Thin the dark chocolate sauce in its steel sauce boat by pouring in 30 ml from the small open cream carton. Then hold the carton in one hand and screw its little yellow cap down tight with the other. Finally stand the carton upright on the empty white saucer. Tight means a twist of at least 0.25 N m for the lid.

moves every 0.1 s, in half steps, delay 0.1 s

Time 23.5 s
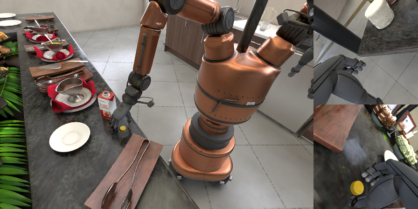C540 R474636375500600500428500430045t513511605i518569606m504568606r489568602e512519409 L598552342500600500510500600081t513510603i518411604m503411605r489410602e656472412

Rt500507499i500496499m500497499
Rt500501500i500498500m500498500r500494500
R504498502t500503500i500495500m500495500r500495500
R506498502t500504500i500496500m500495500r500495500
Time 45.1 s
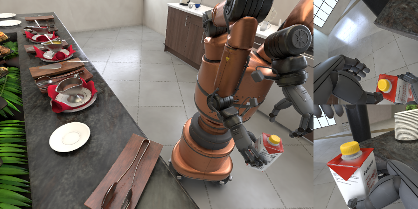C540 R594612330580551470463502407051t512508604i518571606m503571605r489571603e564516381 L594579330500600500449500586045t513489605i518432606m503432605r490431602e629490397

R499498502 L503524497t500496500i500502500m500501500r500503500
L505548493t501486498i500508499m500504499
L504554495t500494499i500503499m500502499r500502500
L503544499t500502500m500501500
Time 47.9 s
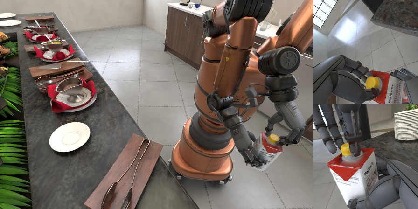C540 R594612330580551470463502407050t512507604i517570605m503571605r490571602e564516381 L595591329500600500451500587021t513480604i518446606m503446605r490453602e626495393

L499498502499590502500
L499498502499604502500
L500500504502608501500t500488497i499509497
L498500504502610501500t500487497i499510497m500503499
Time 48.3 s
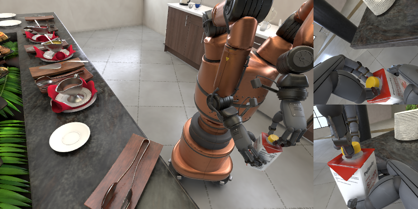C540 R594612330580551470463502407051t513507604i517570605m503571605r490570602e564516381 L595591329500600500509500600021t513480605i518446606m503446605r490453602e634489394

L498500504500610500500t500486496i499511496m500504499
L500498504499612502500t500485496
L501498503501612503500
L499498502502610501500
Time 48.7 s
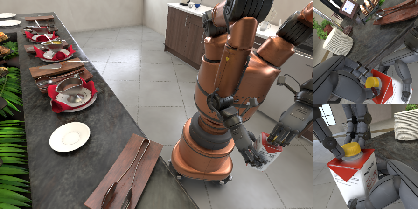C540 R594612330580551469463502407050t512507604i517570605m503570605r490571602e564516381 L594591330500600500579500561020t513479605i518446606m503446605r490453602e645491389

L501500503500610500500t500490498i500509498m501503499
L500500504502612501500e483566458
L503498503502610501500i500509497
L503498503502602501500
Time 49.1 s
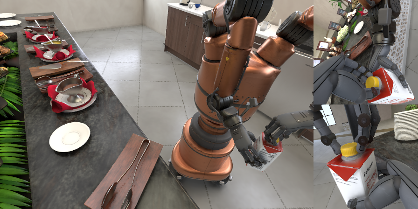C540 R594612330580551469463502407051t513507604i517570605m503570605r490570602e564516381 L595591330500600499599500484021t513480605i518446606m504446605r490453602e645502380

L503498503502564501500
hold
L498496504500504500500
hold
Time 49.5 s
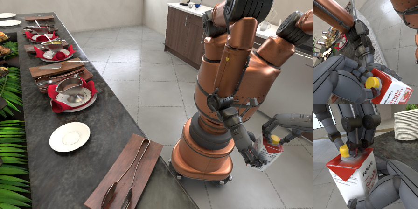C540 R594612330580551469463502407051t512507604i517570605m503570605r490570602e564516380 L595591330500600500579500439021t512480605i518447606m504447605r490453602e641514375

L499498502
L500498500500498500500t500491498i499506498m500502499
L500498500500490500500t500497500i500502500m500501500
L499498502500482500500t500501500i500499500m500499500r500499500
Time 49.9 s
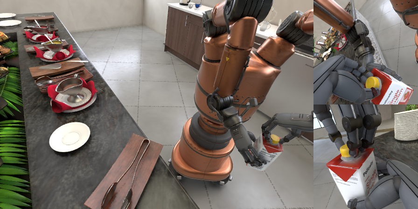C540 R594612330580551469463502407051t512507604i517570605m503570605r490570602e564516381 L595591330500600500579500439021t512480605i518447606m504447605r490453602e641513375

Rt502512500i500495500m501498500r499499500 L499498502500480500500t500503500i500497500m500497500r500496500
L499498502500476500500t501505500i500495500m500495500r500494500
L500498500500456500500t501510499i500486499m500488499r500482500
L500498500500434500500t501506500i500489500m500490500e515448526
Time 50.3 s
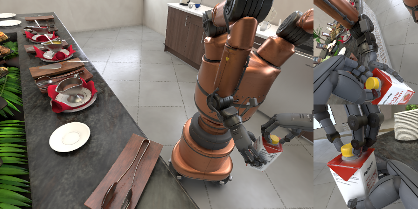C540 R594612330580551470463502407051t513507605i517571605m503571605r489571602e564516380 L595591330500600500587500451027t512483605i518444606m504444606r490450602e643510376

L499500502498416499500t500502500i499493500
L497500501498404499500
L498498499500398500500t500498500
L499498497500396500500
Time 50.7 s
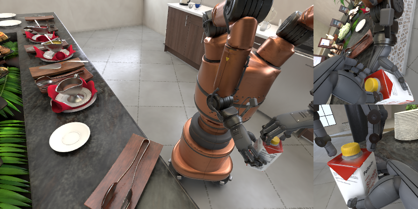C540 R594612330580551470463502407051t513508605i517571605m504571605r489571602e563516381 L594591330500600500600500508042t513489605i518434606m504434605r490435602e646498383

L502500496498396499500
L502500496499398497500
Rt500511499i501494500m500497499 L501500498499398497500e452482529
L502500496498396499500
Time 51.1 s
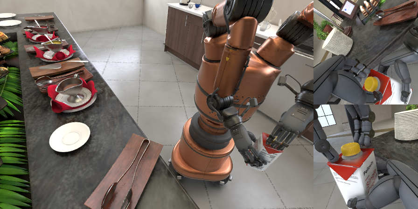C540 R594612330580551470463502407051t513508605i517571605m504571605r489571602e563516381 L594591330500600501566500575041t513487605i517434606m504434605r490434602e644490390

L503500497498396499500
R500498500 L504500495499396497500
L503500499499398497500
L502500501500404500500
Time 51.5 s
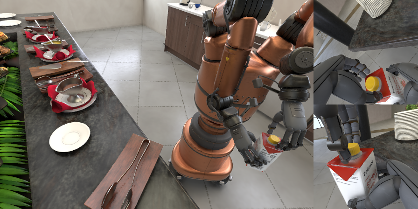C540 R594612330580551470463502407051t512508605i518571605m503571605r489571602e564516380 L595591329500600500495500600041t513487605i517434606m504434605r490434602e632490394

L502500501500440500500
hold
L502498501
L502498501500500500500
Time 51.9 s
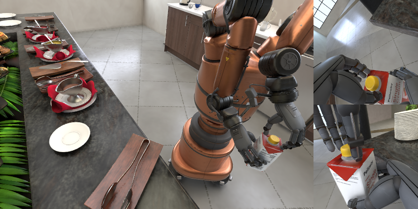C540 R594612330580551470463502407051t512508605i518571605m503571605r489571602e564516380 L595591329500600500451500587041t513487605i517434606m504434605r490434602e625495393

hold
Lt500494500i500506500m500505500r500505500
L499498502
L499496502i500506500m500505500r500505500
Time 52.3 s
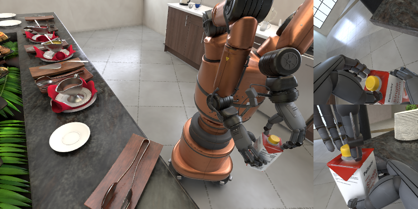C540 R594612330580551470463502407051t512508605i518571605m503571605r489571602e563516381 L595591329500600500451500587040t513487605i517435606m504435606r490435602e625495393

Lt500495500i500507500m500506500r500506500
Lt500495500i500507500m500505500r500506500
Lt500495500i500507500m500506500r500506500
Lt500499500i500503500m500506500r500506500
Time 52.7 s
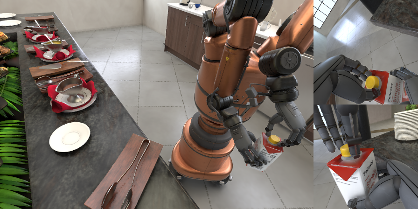C540 R594612330580551470463502407051t512508605i518571605m503571605r489571602e563516381 L595591329500600500451500587025t513480605i517443606m504442606r490442603e626495393

Li500502499m500506500r500506500
L500500500500504500500t500497499i500504499m500501500r500507500
L500500500500530500500t501480494i500513496m500503498e508488508
L500500500500560500500t503465486i499520493m500507496
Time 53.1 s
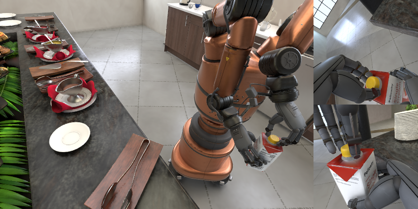C540 R594612330580551470463502407051t512507605i518571605m503571605r489571602e564516380 L595591329500600500452500588023t513481605i517445606m504447606r490450603e626495393

L499498502500582500500t505457477i499526488m500512494
L499498502500594500500t505459478i499527488
L499500502499600502500t505461479i499528487m501513494
L498500504501602503500
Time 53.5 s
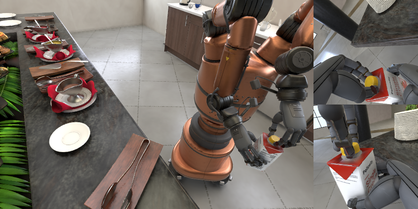C540 R594612330580551470463502407051t513508605i518571605m503571605r489571602e563516381 L595591329500600500505500600018t513476604i517445606m502446605r490453603e633490394

L498500504502602501500t504462479
L499498502500598500500
L502498501500580500500
L499498502500562500500e511518481
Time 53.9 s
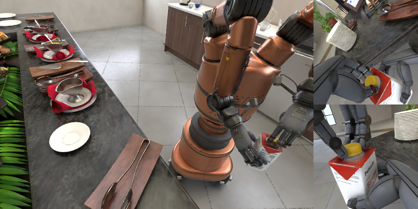C540 R594612330580551470463502407051t513508605i518571605m503571605r489571602e563516381 L595591329500600500571500570018t514476604i519445606m503446605r490453603e645490389

L497498503502554501500
L499498502502552501500
L502498501500552500500
L501500503499552502500e497526481
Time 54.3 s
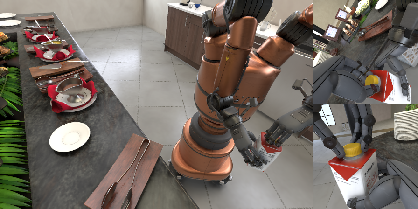C540 R594612330580551469463502407051t514508605i518571605m503571605r489571602e564516381 L594591330500600500594500534018t516476604i519445606m503446605r490453603e647494385

L499498502502552501500
Rt498511499m500497500r500499501 L499498502500550500500t497463480i497529486
L501498503500538500500
L501498503500526500500
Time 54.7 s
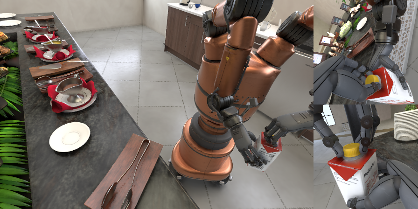C540 R594612330580551469463502407051t514507605i518571605m503571604r489570602e564516381 L594591330500600500600500497016t520475604i519445606m503448605r490453603e646500381

L499498502500520500500
L499498502500518500500t493463480m502512494
L499498502500518500500
L502498501500518500500
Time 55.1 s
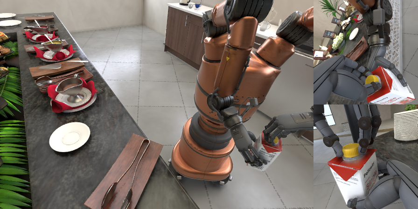C540 R594612330580551469463502407051t513507605i518571605m503571605r489571603e564516381 L594591330500600500598500481016t521475604i517445606m503448605r490453603e646503379

L502498501500518500500t491464480
R499498502500500500500 L499500502500498500500
L499500502t489464480
hold
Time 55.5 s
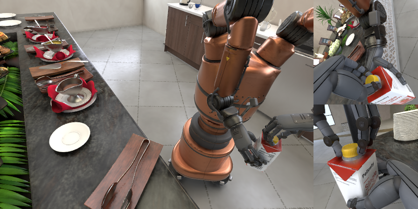C540 R594612330580551468462502408051t513507605i518571605m503571605r489570603e564516381 L594592330500600500597500474016t521475604i517445606m504447605r490453603e645505378

hold
hold
R500498500t497512499r501499500 L500498500500488500500t493468485i499524490m500510496
R500498500500496500500 L501498503500474500500t495488496i500510497m500504498
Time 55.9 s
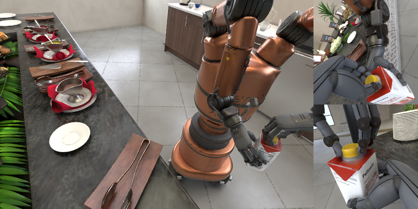C540 R594612330580551468462502408051t513507605i518571605m503571605r489570603e564516381 L594592330500600500597500476016t520475604i517445606m504447605r490453603e646505378

L501498503500470500500t500501500i499499500m500499500r500499500
L499498502500472500500t501503500i495495500m501498500r500497500
L500498500500482500500t501504500i498495500m501496500r500494500
Lt497514500i499485499m501484500r500484500
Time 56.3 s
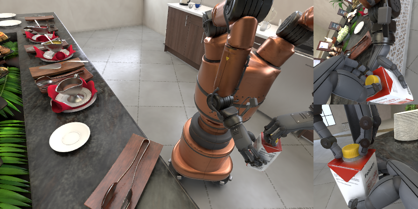C540 R594612330580551469463502407051t511508604i518571605m503571605r490571603e563516381 L594591330499600500600501497021t521477604i519443606m503445605r490452603e647501381

Rt501511500 Lt493520500i498482499m500481500r500479500
L499496502500498500500t493515500i499488499m500487500
Rt503511500r500499499 L499480502500492500500t495506500i500496500r500489499
R501498503500502500500 L502462501501484498500i500501500
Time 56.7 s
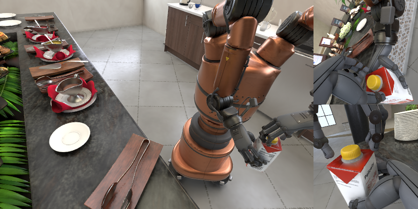C540 R594612330580551469463502407051t510507605i518570605m503571605r490572603e563516381 L594591330499600500600501500054t516494604i517427605m504428605r490432603e647500381

L506446502501474498500
L512442503500468500500t499499500
L524450504500466500500
R496496500t503511499i499494500r500498500 L537462505500466500500
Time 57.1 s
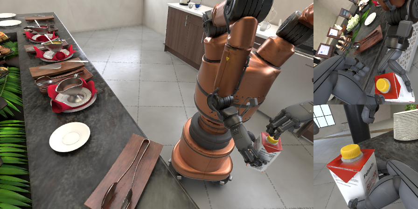C540 R594612330580551469462502407051t511507605i518571605m503571605r490572602e564516381 L596581330500600500598500517054t513494604i517428605m504428605r489428602e649492387

R474494504500506500500 L549474504500464500500e519462537
R450488511500514500500 L552482505500464500500
R423484517500520500500 L554486506501464498500
R406480520500522500500e460480517 L556486507501464498500
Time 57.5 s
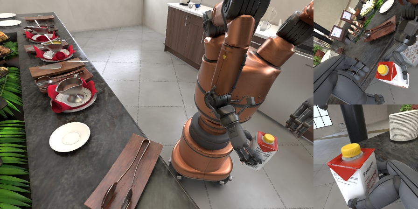C540 R588611331578551465458502409051t512508605i517571606m503571605r490571602e561515382 L605575331500600500590500543054t513494604i517428605m504428605r489427602e653483395

R398480523500524500500e456480520 L556486507498466499500
R398478523500526500500e456480522 L557486505498466499500
R397478521500526500500e457480525 L557486505500464500500
R397478521500526500500e458480526 L555486504500464500500
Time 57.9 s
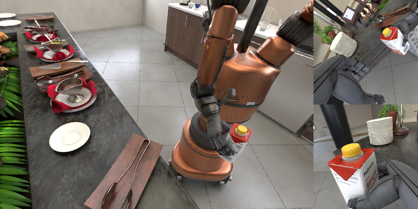C540 R567607335571551452443502418051t513508605i517571606m503571605r490571602e552511386 L617572332500600500576500565054t513494604i517428605m504428605r489427602e658478402

R396480523503526499500e459482528 L554488506500466500500
R396480523501526498500e461482529 L550488506500470500500
R397480521500526500500 L541490505501476498500
R397480521500526500500 L527492503501482498500
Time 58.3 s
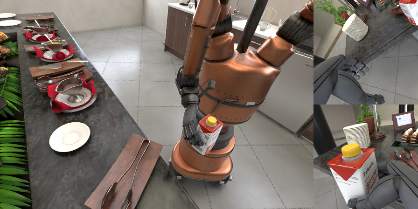C540 R545603339561551439428503431051t513508605i517571606m503571605r490571602e543507391 L629570333500600500558500582054t513494604i517428605m504428605r489427602e661474408

R395482520502528501500 L514496502500490500500
R395486522502528501500e473492523
R397490521500526500500e475498517
R397492521500526500500e473502517
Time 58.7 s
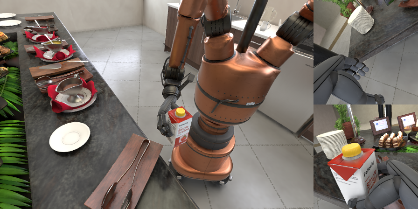C540 R522600343547552429416504447051t513508605i517571606m503571605r490571602e536504397 L632569334500600500550500586054t513494604i517428605m504428605r489427602e661473410

R395494520500526500500e473504517
R396496523500526500500
R396500523502528501500
R397500521502528501500
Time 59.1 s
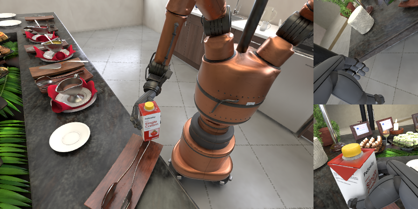C540 R499599348533552421407504464051t513508605i517571606m503571605r490571602e530505401 L632569334500600500550500586054t513494604i517428605m504428605r489427602e661473410

R398502519500526500500e478518506
R395506520500526500500
R397508521500528500500
R397510521500528500500
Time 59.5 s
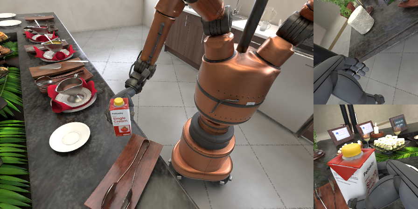C540 R476600352517552417402504483051t513508605i517571606m503571605r490571602e524508403 L633569334500600500551500586054t513494604i517428605m504428605r489427602e661473410

R399514522502526501500t500511500i501493500r499499500e478534501
R397514521502526501500e478540499
R398516519500528500500e478542501
R399516517500528500500e475548502
